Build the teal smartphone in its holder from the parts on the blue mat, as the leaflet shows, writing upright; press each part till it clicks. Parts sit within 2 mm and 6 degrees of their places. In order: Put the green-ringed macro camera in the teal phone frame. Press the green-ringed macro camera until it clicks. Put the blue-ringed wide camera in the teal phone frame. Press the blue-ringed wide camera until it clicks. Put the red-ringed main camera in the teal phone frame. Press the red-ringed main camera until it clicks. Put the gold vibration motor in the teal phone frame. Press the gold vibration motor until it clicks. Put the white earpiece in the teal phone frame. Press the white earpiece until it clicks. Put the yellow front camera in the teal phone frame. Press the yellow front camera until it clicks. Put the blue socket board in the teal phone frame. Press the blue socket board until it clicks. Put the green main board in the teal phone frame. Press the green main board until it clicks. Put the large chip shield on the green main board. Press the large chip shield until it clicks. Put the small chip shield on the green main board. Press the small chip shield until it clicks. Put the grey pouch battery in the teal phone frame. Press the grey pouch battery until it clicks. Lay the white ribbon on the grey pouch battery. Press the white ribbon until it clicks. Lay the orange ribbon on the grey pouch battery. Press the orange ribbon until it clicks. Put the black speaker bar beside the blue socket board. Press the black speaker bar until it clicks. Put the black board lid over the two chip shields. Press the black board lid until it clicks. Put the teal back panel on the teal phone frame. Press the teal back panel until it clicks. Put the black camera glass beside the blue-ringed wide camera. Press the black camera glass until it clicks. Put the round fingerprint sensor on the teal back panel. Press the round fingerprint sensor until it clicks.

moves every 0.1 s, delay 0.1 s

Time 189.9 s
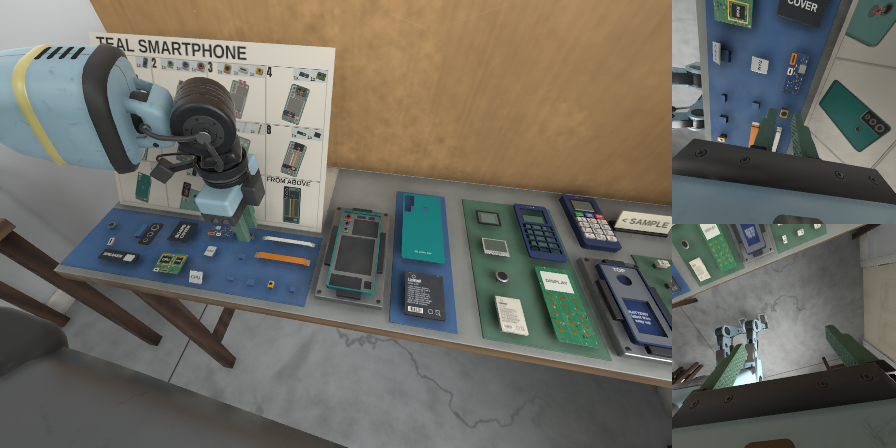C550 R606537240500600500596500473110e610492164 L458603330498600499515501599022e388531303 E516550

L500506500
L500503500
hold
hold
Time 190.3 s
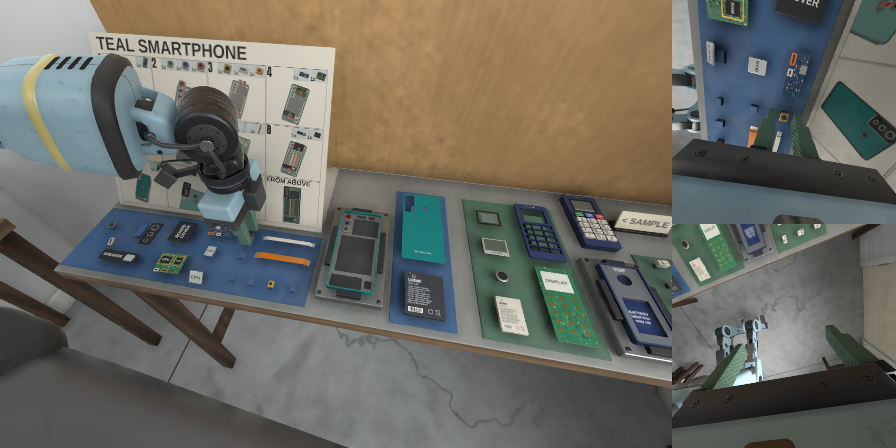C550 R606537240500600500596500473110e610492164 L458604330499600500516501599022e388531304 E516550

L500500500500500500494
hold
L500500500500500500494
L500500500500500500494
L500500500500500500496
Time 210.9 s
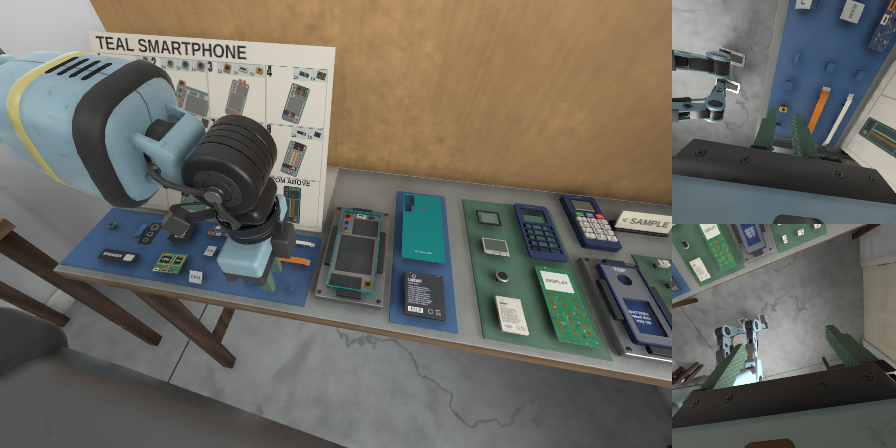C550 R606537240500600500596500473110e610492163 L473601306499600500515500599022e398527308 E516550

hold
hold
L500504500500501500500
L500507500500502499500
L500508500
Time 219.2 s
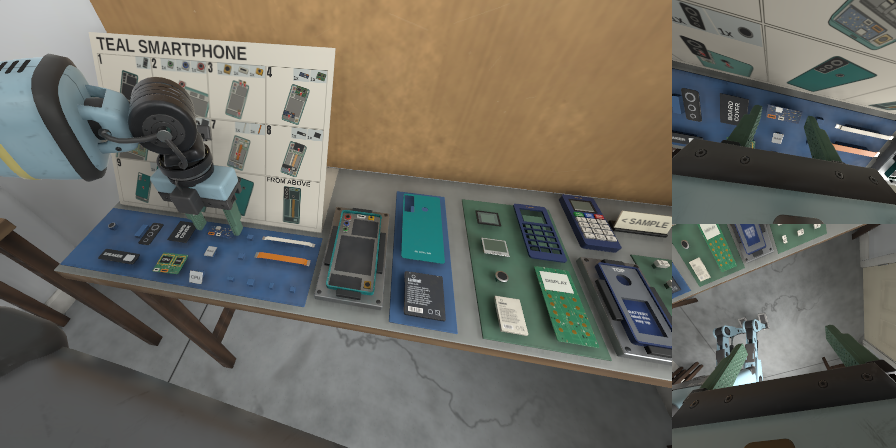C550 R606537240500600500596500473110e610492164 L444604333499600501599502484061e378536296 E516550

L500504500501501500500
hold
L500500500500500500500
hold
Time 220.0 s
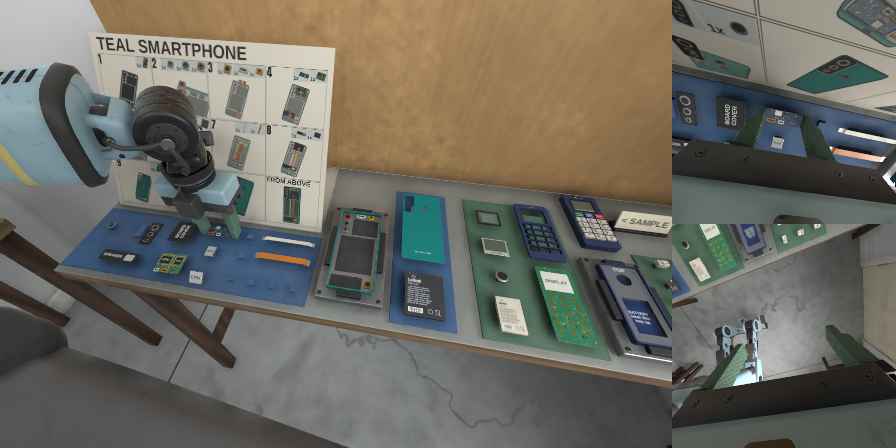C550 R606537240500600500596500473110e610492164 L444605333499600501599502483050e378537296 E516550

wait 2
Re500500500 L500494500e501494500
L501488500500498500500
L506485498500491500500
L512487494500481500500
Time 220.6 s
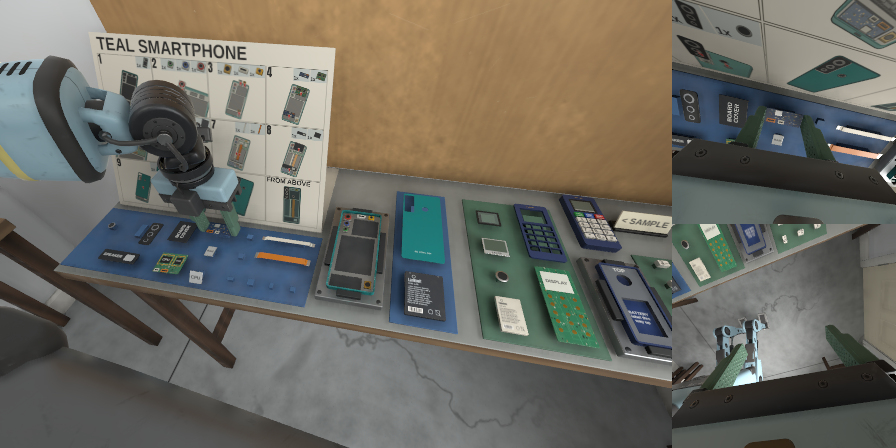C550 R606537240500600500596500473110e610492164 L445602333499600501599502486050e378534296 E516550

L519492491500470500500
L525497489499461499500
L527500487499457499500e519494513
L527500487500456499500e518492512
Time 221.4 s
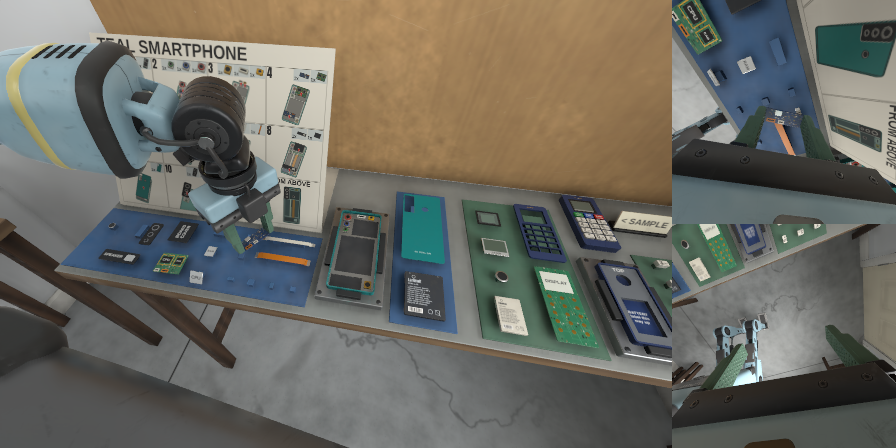C550 R606538240500600500596500473110e610492164 L464599324498600500561501579050e391531305 E516550

L527500487500456499500
L527500487500456499500
L527500488500456500500e527495510
L527500488500455500500e528493509
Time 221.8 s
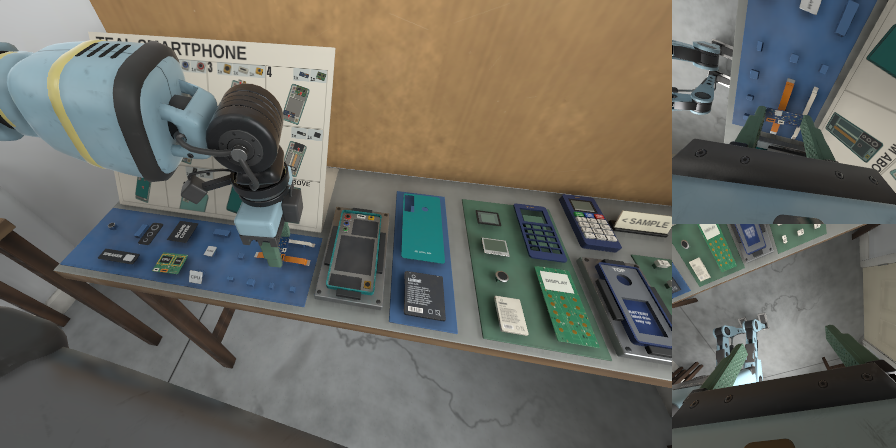C550 R606537240500600500596500473110e610492164 L476599318500600500501500600050e401529310 E516550

L527500487500455500500e529494508
L527500487500456500500e528495507
L527500488500456500500e530495506
L527500488500456500500e529495505
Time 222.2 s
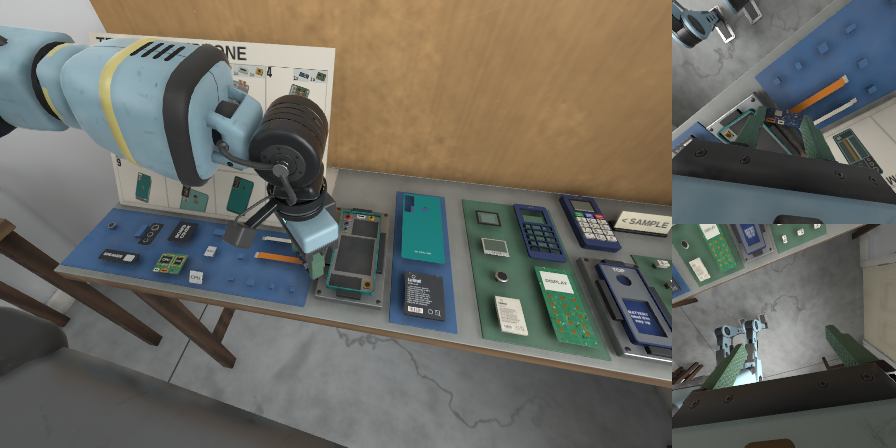C550 R606537240500600500596500473110e610492164 L488599313499600500440499580050e413526313 E516550

L525499488500459500500e528493503
L522500490500464500500
L516503493500474500500
L510506495500483500500
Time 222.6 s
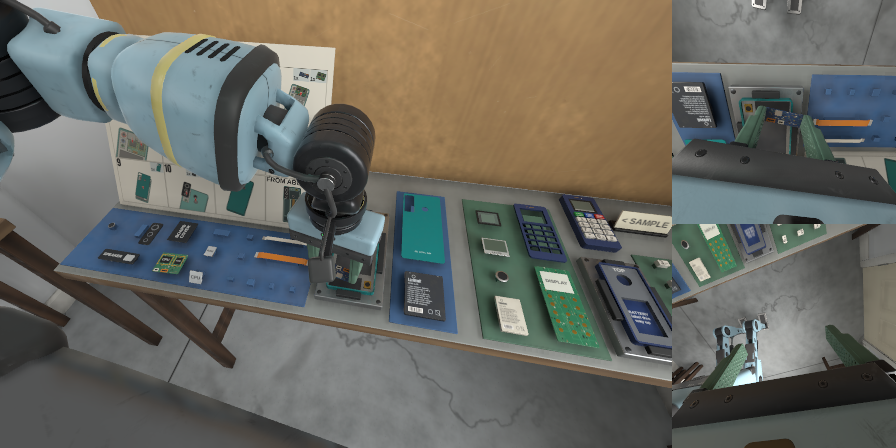C550 R606537240500600500596500473110e610492164 L500599308499600500404499527050e426524315 E516550

L505505498500491500500
hold
L500500500
hold
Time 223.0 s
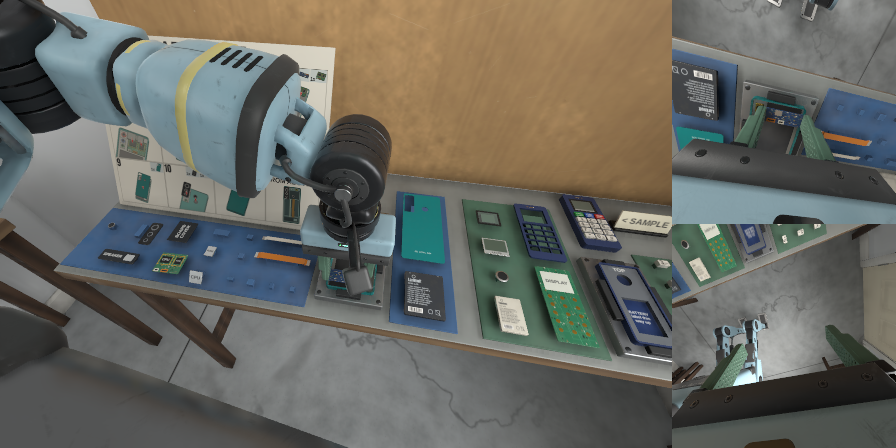C550 R606537240500600500596500473110e610492164 L502601307499600500401499516050e428524316 E516550

hold
L500501500500500499500
L500501499
L500502499500499499500
hold
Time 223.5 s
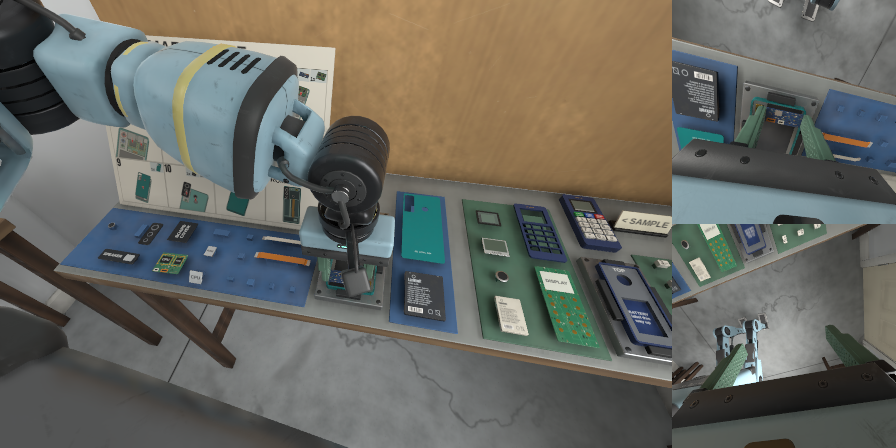C550 R606537240500600500596500473110e610492164 L502601307500600500401500515050e428525316 E516550

L500502500
L500501500500500500505
hold
hold
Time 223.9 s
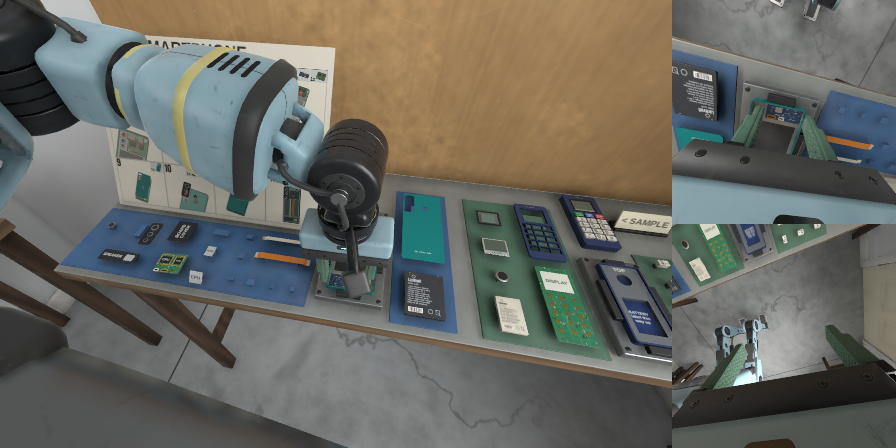C550 R606537240500600500596500473110e610492164 L502601307500600500401500515055e427525316 E516550

L500498500
L500496500
hold
hold
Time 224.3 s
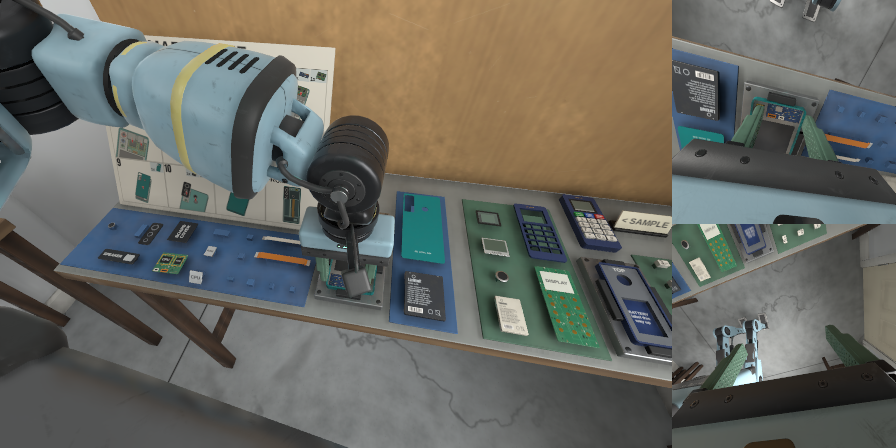C550 R606537240500600500596500473110e610492164 L502600307500600500401500515055e427525316 E516550

hold
L500500500500501500460
L500500500500501500460
L500500500500500500460
L500500500500500499464
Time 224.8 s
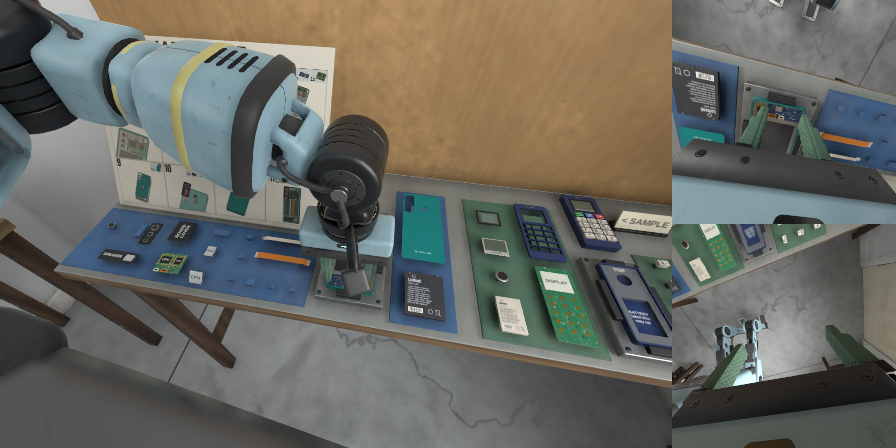C550 R606537240500600500596500473110e610492164 L502600307500600500401500516029e427525316 E516550

L500503500
L500505500
L500506500
L500505500
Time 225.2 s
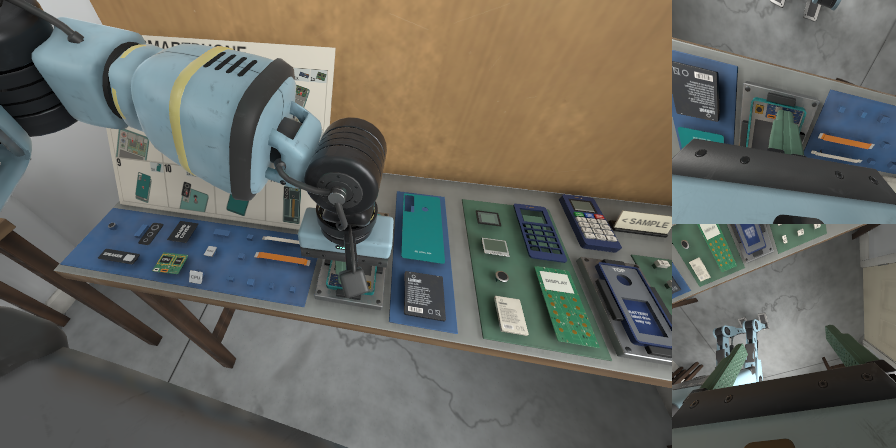C550 R606537240500600500596500473110e610492164 L502602307501600500401501516000e427526316 E516550

L500506500
L500508500
L500511500
L500514500
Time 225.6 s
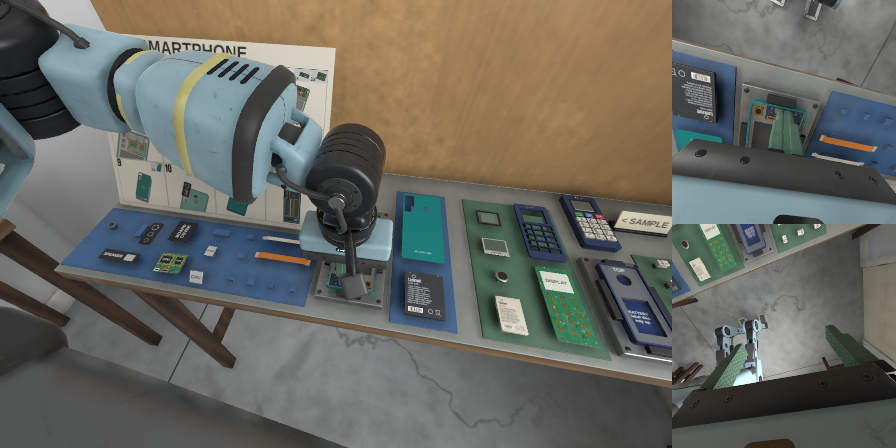C550 R606537240500600500596500473110e610492164 L502603307502600500401501516000e427527316 E516550

L500516500
L500517500
hold
L499517500499499501500
hold
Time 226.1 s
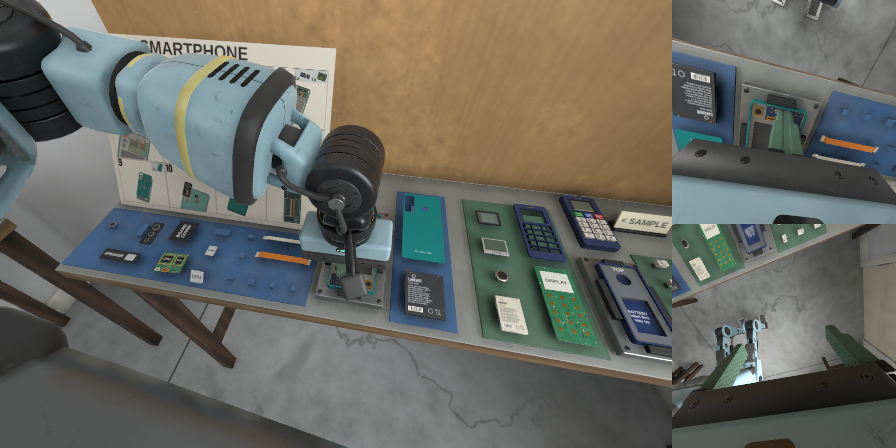C550 R606537240500600501596500473110e610492164 L502603307502600500401502516000e427527317 E516550

hold
L500520500
L500522500
hold
L499522500
hold
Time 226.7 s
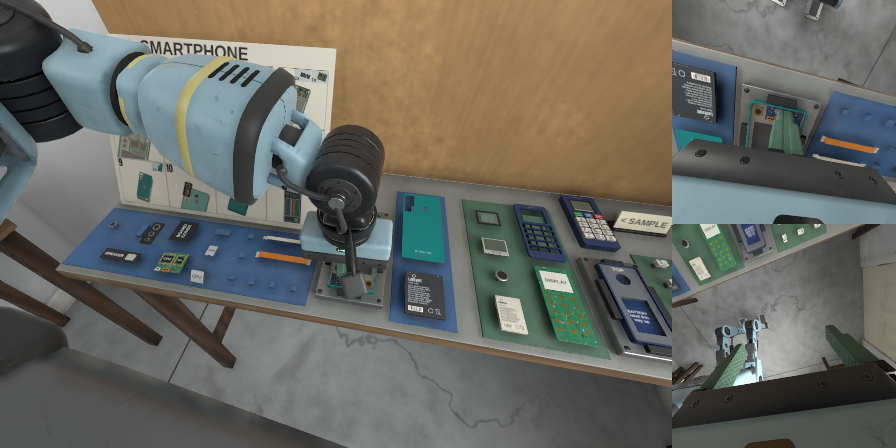C550 R606537240500600501596500473110e610493164 L502603307502600500401502516000e427527317 E516550

hold
L499503500
L497488500499501502540e498490498
L487484501500508501540e487488496
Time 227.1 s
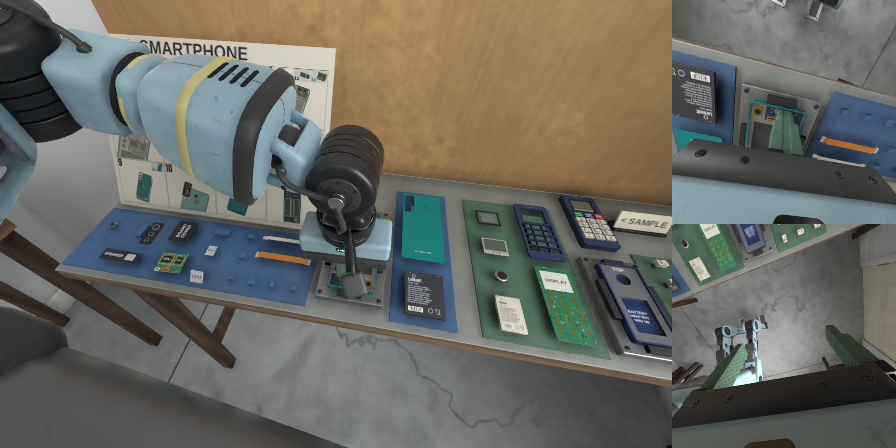C550 R606537240500600500596500473110e610492164 L502602307501600499401501516000e426526316 E516550

L474487503501516500540
L456496505501525500529
L445499508500532500500
L439500508500535500500e438507481
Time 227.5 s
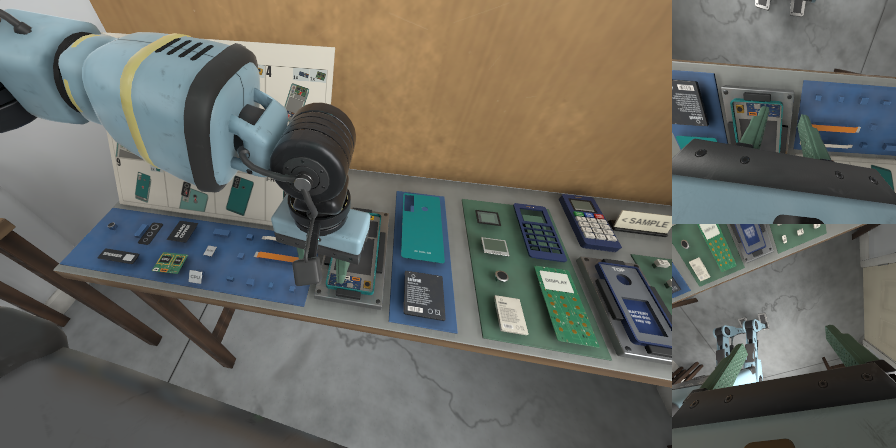C550 R606537240500600500596500473110e610492164 L491598308501600500407501537049e415524314 E516550

L438500508500536500500e439507475
L439500508500537501500e440507470
L439501508500537501500e443511465
L439500508500537501500e447514461
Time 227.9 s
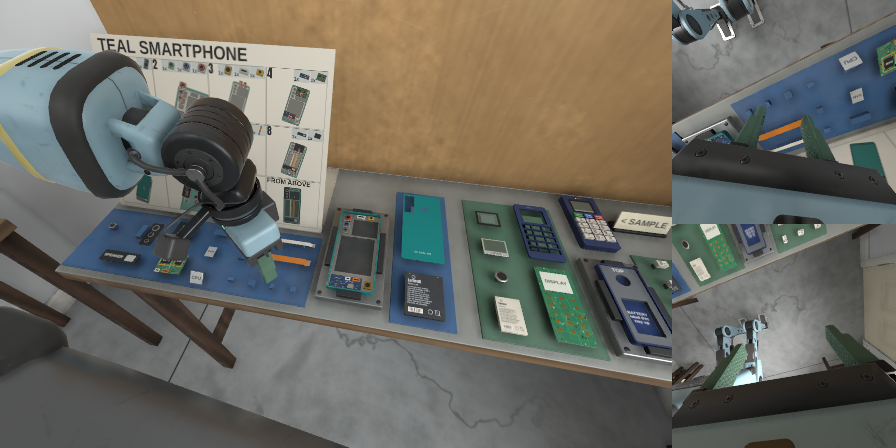C550 R606538240500600500596500473110e610493164 L461598312500600499444501583050e383529299 E516550

L439500508501536501500e451516457
L444500507501533501500e459516458
L451502506500530501500e468515462
L464508506500522501500e480511473
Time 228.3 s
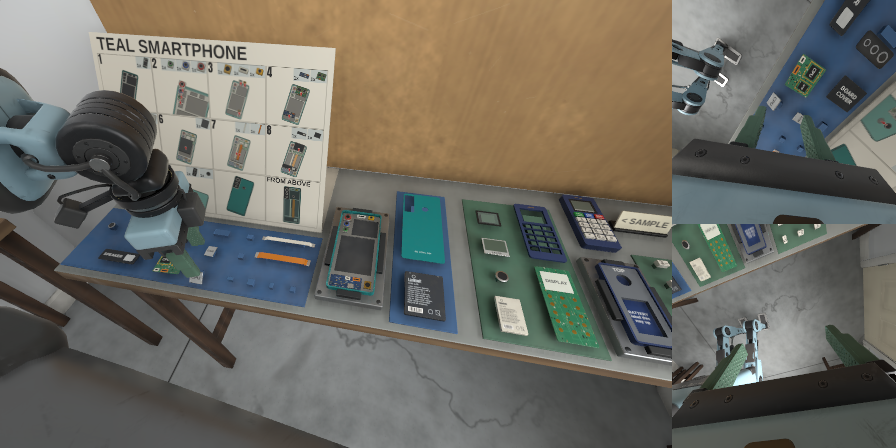C550 R606538240500600501596500473110e610493164 L436598315500600500492500600050e365536281 E516550

L477512504500514501500
L489508502500507501500
hold
hold
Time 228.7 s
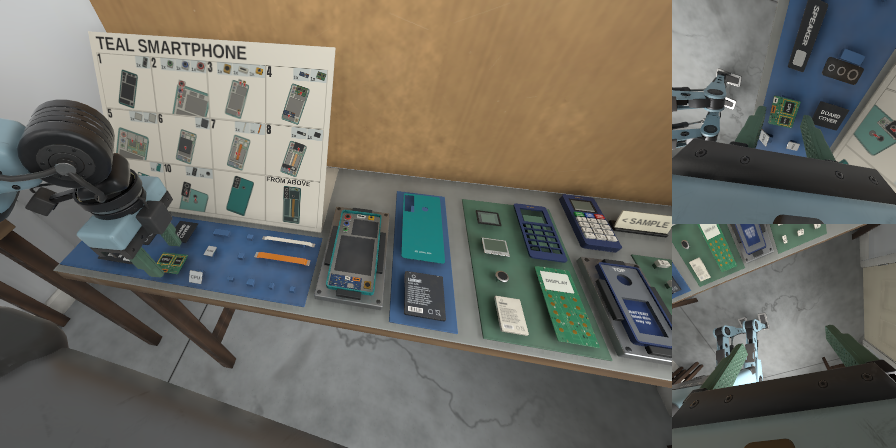C550 R606537240500600500596500473110e610492164 L427602316499600499510501600050e362538276 E516550

L501500500500500500500
L501501500
L501504500
L500508500
L500508500
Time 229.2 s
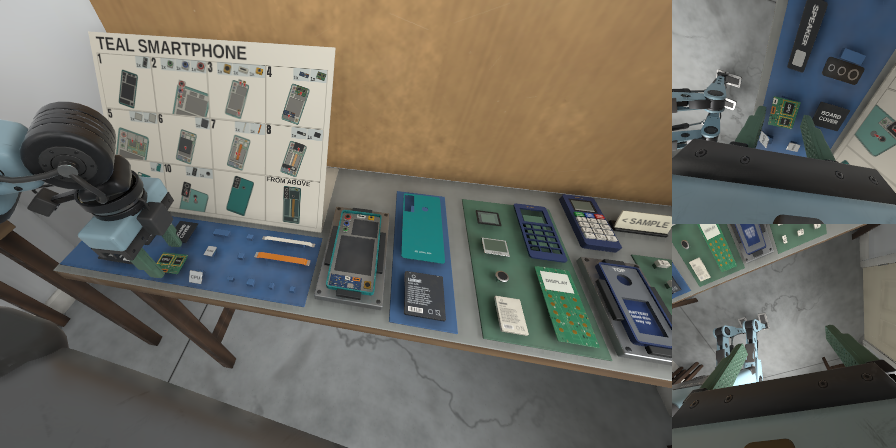C550 R606537240500600500596500473110e610492164 L427603316499600499510501599050e362539277 E516550

L500506500
L500503500
L500502500
hold
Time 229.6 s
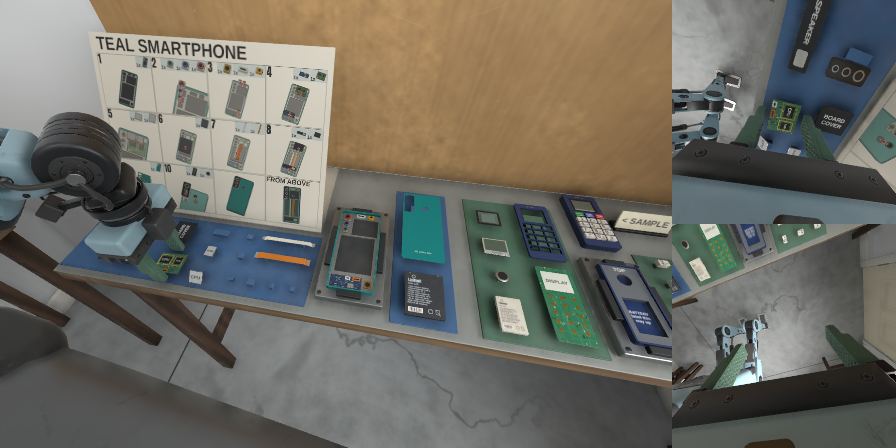C550 R606537240500600500596500473110e610492164 L427605316498600499510501599050e362539277 E516550

L500500500500500500486
L500500500
hold
hold
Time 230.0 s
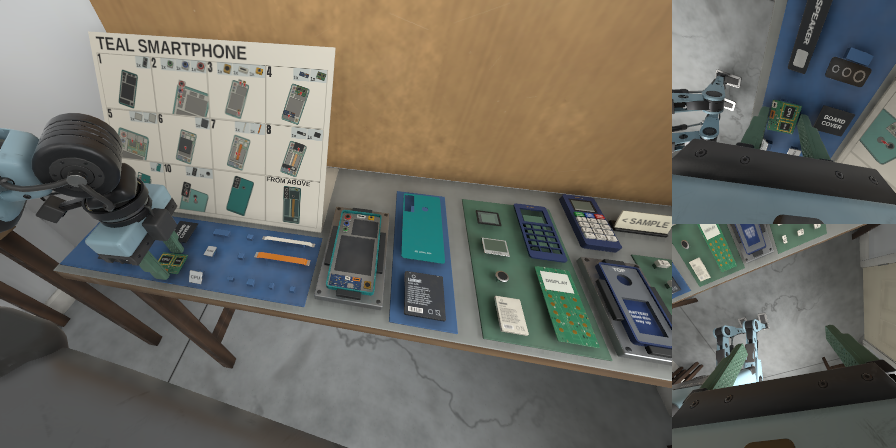C550 R606537240500600500596500473110e610492164 L427605316499600499510501599038e362539277 E516550

hold
hold
L500494500
L502488500
L514485503
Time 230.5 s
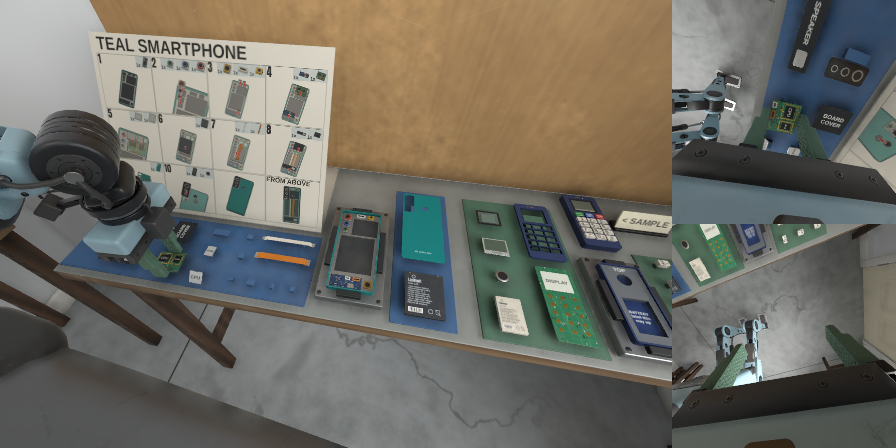C550 R606537240500600500596500473110e610492164 L428603316499600499510501599038e362539277 E516550

L530487506500501500500
L549492510
L563498513500501500500e550480552
L568500514500502500500e557480550
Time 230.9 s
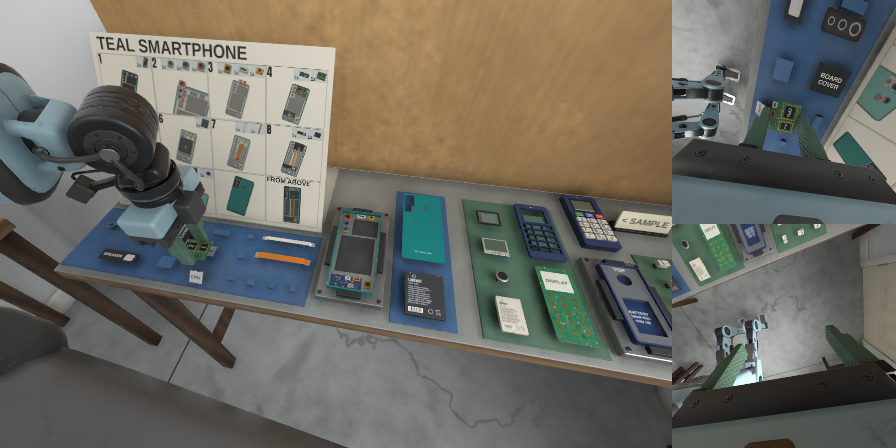C550 R606537240500600500596500473110e610492164 L443599319498600499511501599038e370534288 E516550

L570500513
L569500510500501499500
L568500507500501499500
L568500506500501500500e565496524
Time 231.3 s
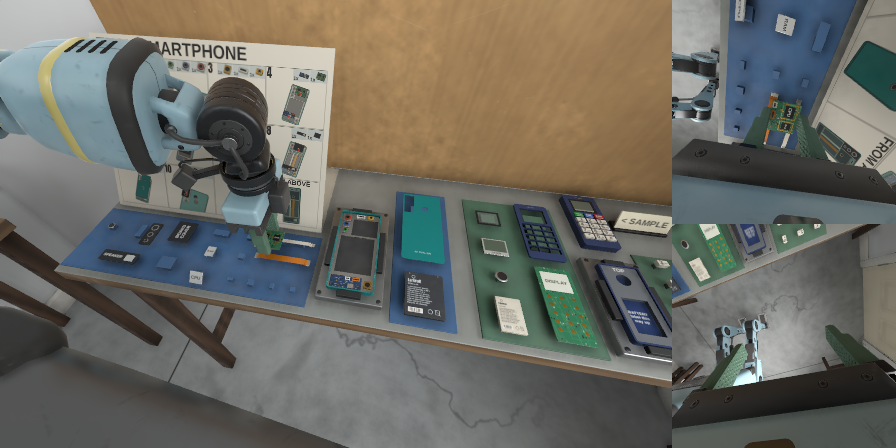C550 R606538240500600500596500473110e610492164 L473599324498600499513501599038e396529307 E516550

L567500507500502500500e565498518
L563500510e562501512
L556500513e556504507
L543503517e543506503
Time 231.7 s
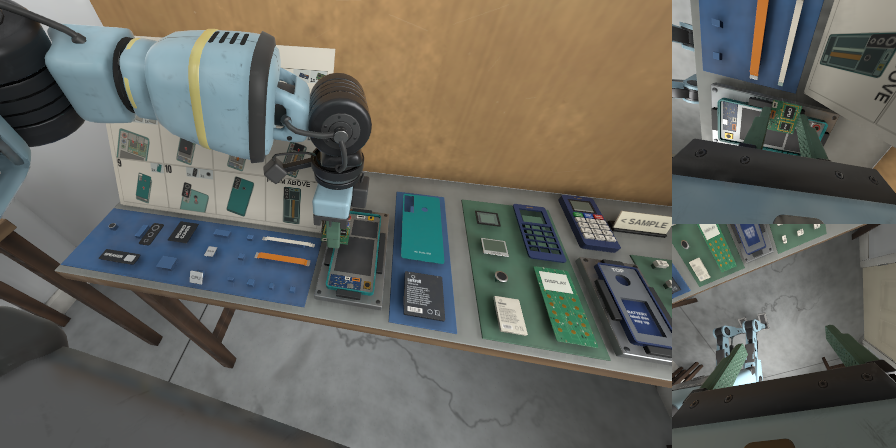C550 R606538240500600500596500473110e610492164 L503600329498600499515501599038e430529317 E516550

L528507519e530508502
L513505514500501499500
L504502506
hold
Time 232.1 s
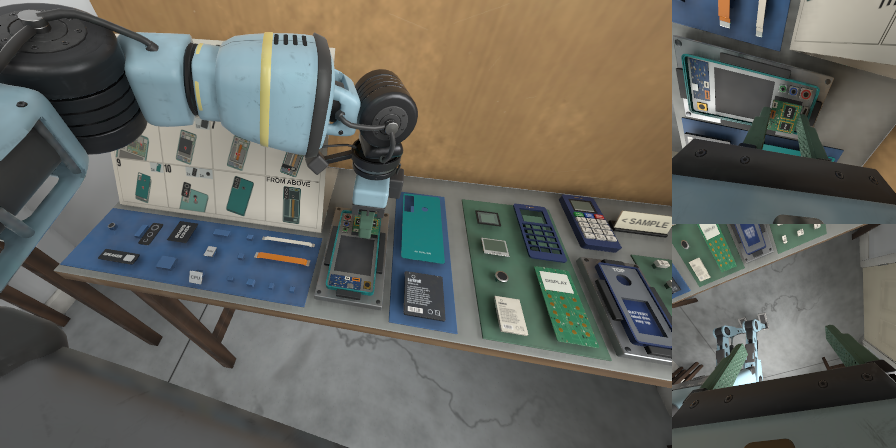C550 R606537240500600500596500473110e610492164 L511601334498600499516501599038e438531317 E516550

L499500500501500500500
hold
hold
L500501501
L500502501
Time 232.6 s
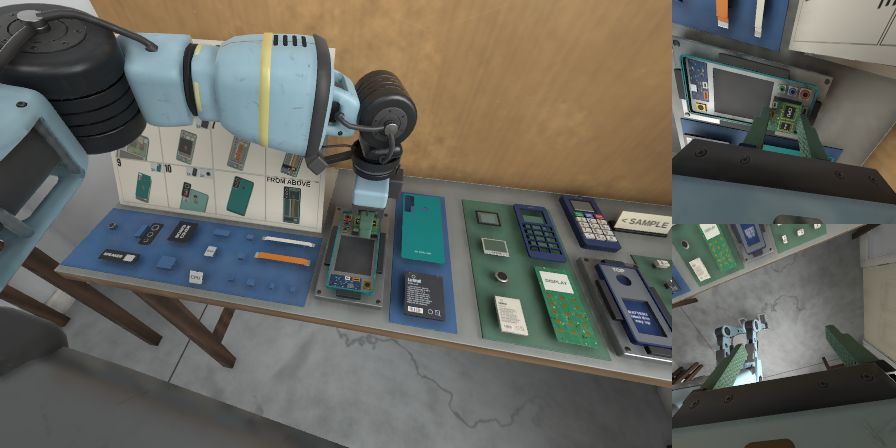C550 R606538240500600500596500473110e610492164 L511601334498600500516500599038e438531317 E516550

L500502500
L500502500
hold
L500501500500500500503
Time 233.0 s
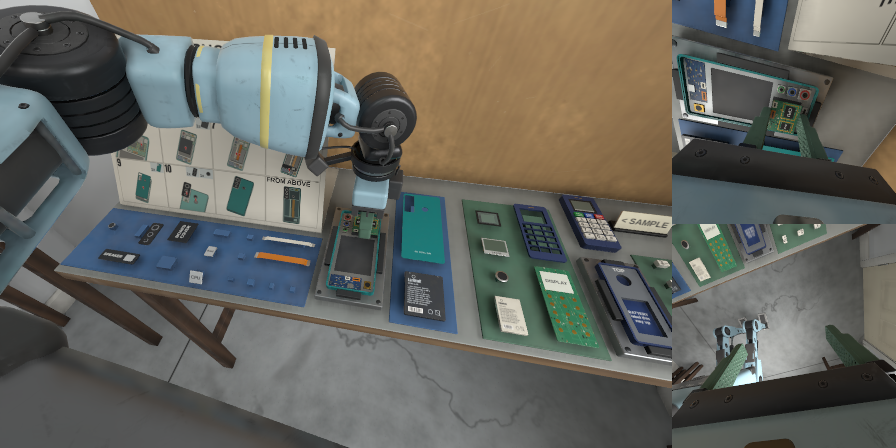C550 R606538240500600500596500473110e610492164 L511602334498600500516500599038e438531317 E516550

hold
hold
L500497500
L500494500
